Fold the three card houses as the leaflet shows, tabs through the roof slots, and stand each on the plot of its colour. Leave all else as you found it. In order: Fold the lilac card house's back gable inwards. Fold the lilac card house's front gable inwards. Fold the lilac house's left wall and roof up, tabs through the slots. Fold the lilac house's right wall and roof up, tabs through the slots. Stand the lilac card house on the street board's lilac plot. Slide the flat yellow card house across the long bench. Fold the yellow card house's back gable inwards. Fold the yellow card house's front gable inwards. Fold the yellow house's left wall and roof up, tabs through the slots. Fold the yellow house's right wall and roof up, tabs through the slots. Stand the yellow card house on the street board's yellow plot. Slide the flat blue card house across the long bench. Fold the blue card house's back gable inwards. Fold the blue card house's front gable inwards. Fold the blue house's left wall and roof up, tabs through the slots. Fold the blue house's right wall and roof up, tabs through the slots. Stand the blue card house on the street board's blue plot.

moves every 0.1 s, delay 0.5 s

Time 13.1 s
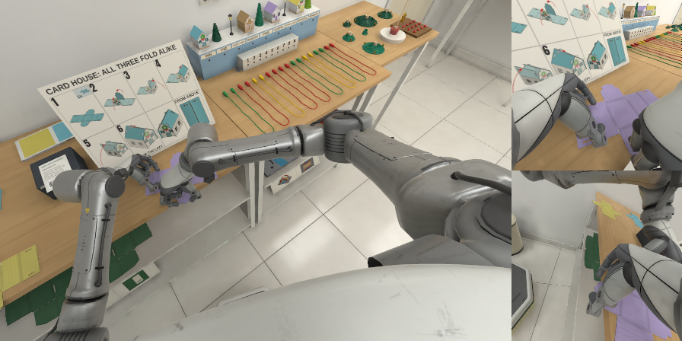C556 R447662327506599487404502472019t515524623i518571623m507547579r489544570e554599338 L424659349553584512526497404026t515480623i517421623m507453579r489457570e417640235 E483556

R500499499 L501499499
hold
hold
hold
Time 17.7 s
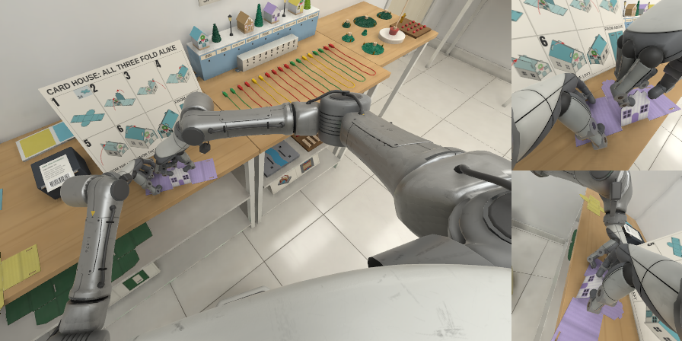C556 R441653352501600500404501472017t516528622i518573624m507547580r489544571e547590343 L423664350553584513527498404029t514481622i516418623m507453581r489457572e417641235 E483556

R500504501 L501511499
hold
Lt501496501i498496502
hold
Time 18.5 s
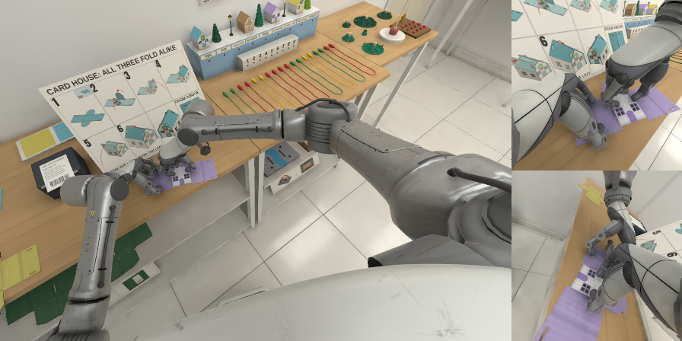C556 R439662356501600500404501472017t516527622i518574624m507547580r489544571e543593341 L423664350553584513526498404029t515481622i516418623m507453581r489457572e417641235 E483556

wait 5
R497494507
R493482520
R489480532
R486489540
R485500541
R486506539
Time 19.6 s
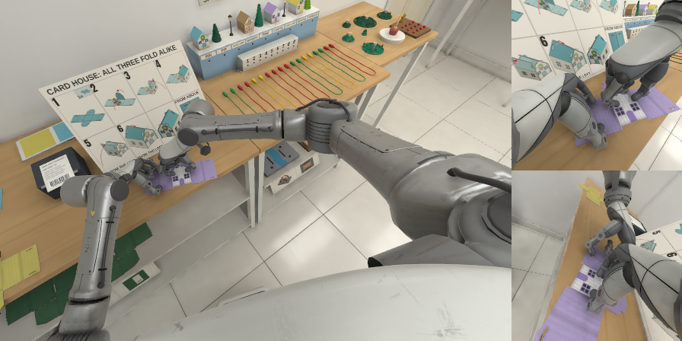C556 R439662356501600500404501472017t516527622i518574624m507547580r489544571e542593342 L423664350553584513527498404029t515481622i516418623m507453581r489457572e417641235 E483556

R490511529
R495515515 Li497496502
R499513505
R500506501
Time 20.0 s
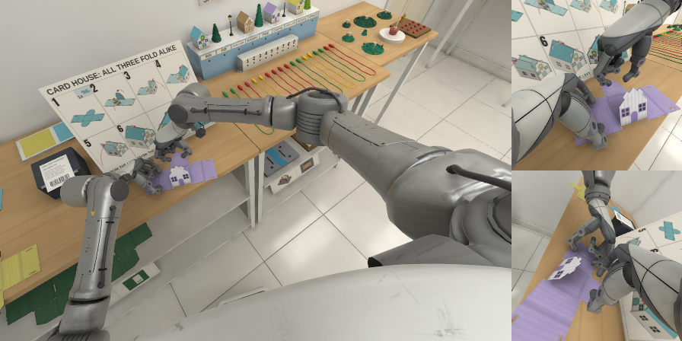C556 R435656369501600500404501472017t516527622i518574624m507547580r489544571e534587343 L423664350553584513527498404029t515481622i517418623m507453581r489457572e417641235 E483556

hold
hold
hold
hold
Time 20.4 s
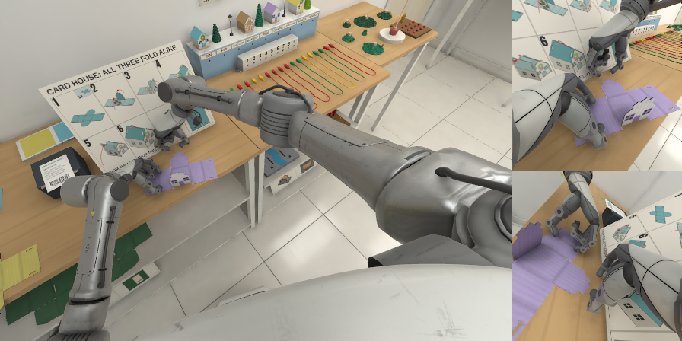C556 R430661381501600499404501472017t516528622i518574624m507547580r489544571e515584337 L424664350553584513527498404029t515481622i516418623m507453581r489457572e417641235 E483556

R501501500
hold
R500501500
hold
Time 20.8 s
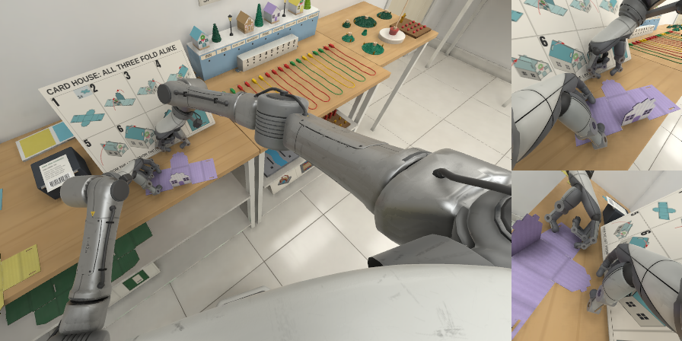C556 R430662381501600500404501472017t516528622i518574624m507547580r489544571e514584336 L424664350553584513527498404029t515481622i516418623m507453581r489457572e417641235 E483556

hold
hold
R503504499 Li497495502
R504508497
R505507496
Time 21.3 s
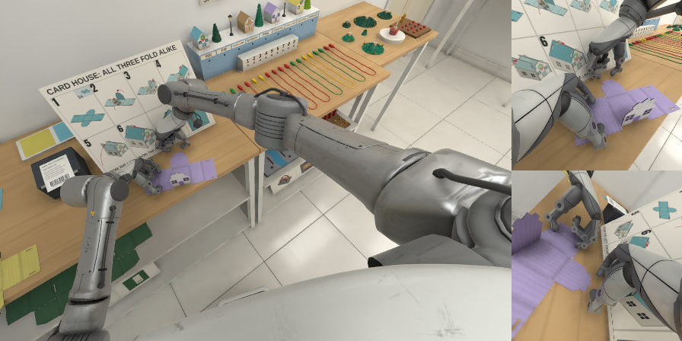C556 R430662381501600500404501472017t516528622i518574624m507547580r489544571e514584336 L423664350553584513527498404029t515481622i516418623m507453581r489457572e417641235 E483556

R506503496
R506502497
R504502498
R503499499
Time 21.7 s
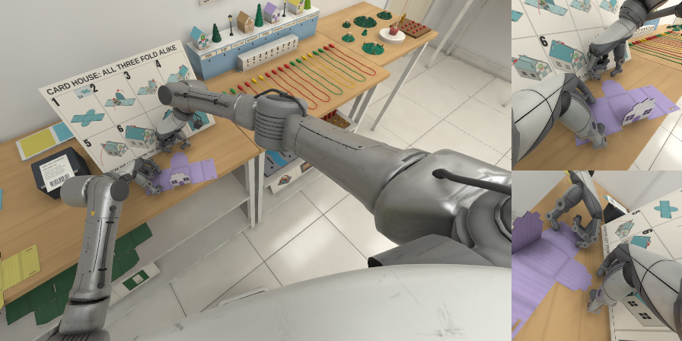C556 R431664381501600500404501472017t516528622i518574624m507547580r489544571e515586336 L424664350553584513527498404029t515481622i516418623m507453581r489457572e417641235 E483556

R503496499
R503493499i500499500e507495506
R502490498
R502486496i500497499
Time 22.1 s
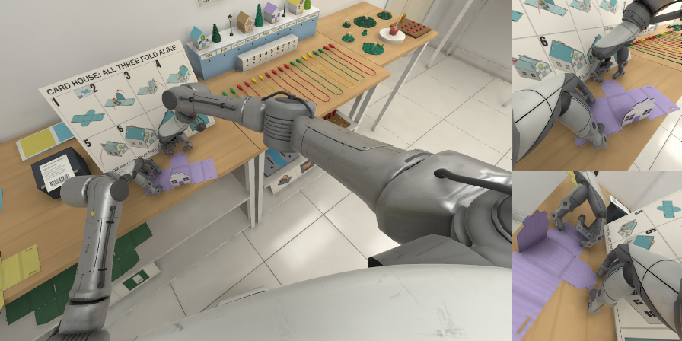C556 R432664380501600500404501472017t516528622i517575623m507547580r489544571e519587337 L423664350553584513526498404029t515481622i516418623m507453581r489457572e417641235 E483556

R503483493i501496499
R504482489 Lt500497501
R506483486i501495499
R507485483
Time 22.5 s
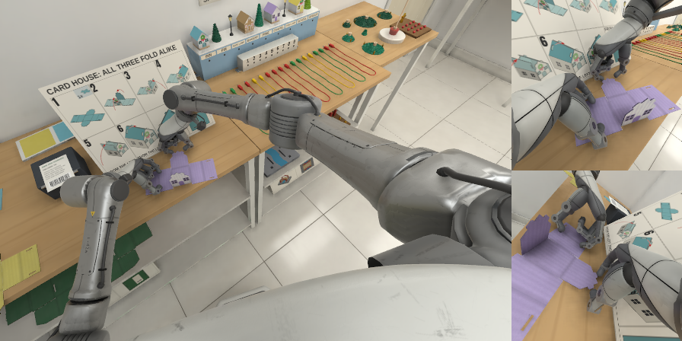C556 R433661379501600500404501472018t516528622i517577624m507547580r489544571e523586339 L424663350553584513526498404029t515481622i516418623m507453581r489457572e417641235 E483556

R507489480i501494498
R507494478i501493498
R507498476
R505502476i500501501
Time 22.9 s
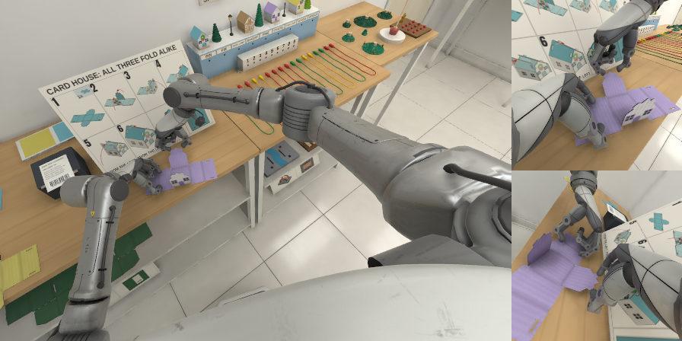C556 R434653375501600501404501472018t516528622i517577624m507547580r489544571e531584343 L424663350553584513526498404029t515481622i516418623m507453581r489457572e417641235 E483556

R505508476i500503501
R504515478e508508497
R503519482
R503519487
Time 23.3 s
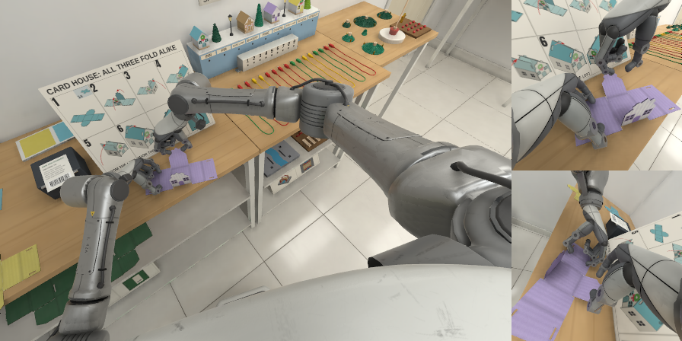C556 R437650366501600500404501472015t516528622i518571623m507547580r489544571e540585345 L423663350553584513526498404029t515480622i516418623m507453581r489457572e417641235 E483556

R502517491
R501513495
R501509498
R501504499 Lt500498501
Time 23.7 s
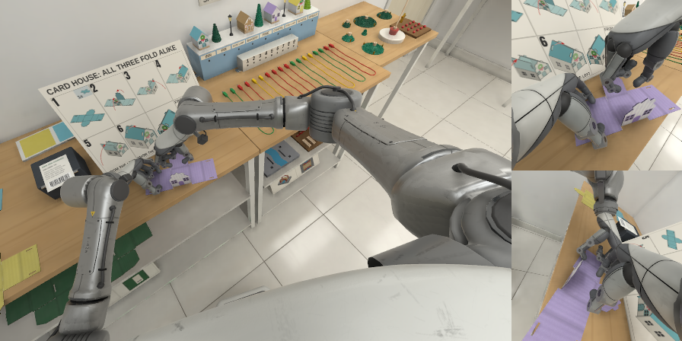C556 R439656357501600500404501472017t516527622i518574624m507547580r489544571e544589344 L423664350553584513526498404029t515480622i516418623m507453581r489457572e417641235 E483556

hold
hold
hold
hold
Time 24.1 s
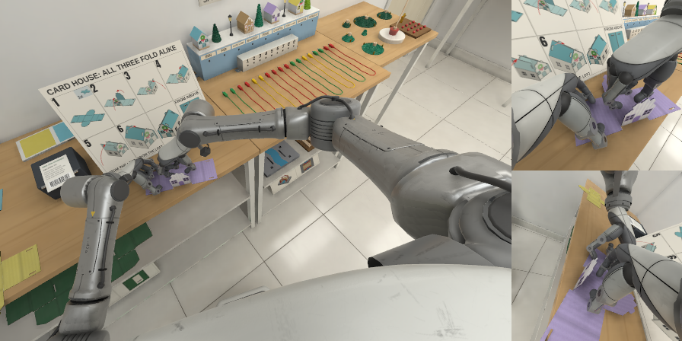C556 R440661354501600500404501472017t516527622i518574624m507547580r489544571e545592342 L423664350553584513526498404029t515480622i516418623m507453581r489457572e417641235 E483556

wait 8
R501498501
R511487505
R522476508500501500500
R527477509500504500500
R526483509500508499500
R523490509500512499500 Lt500498502
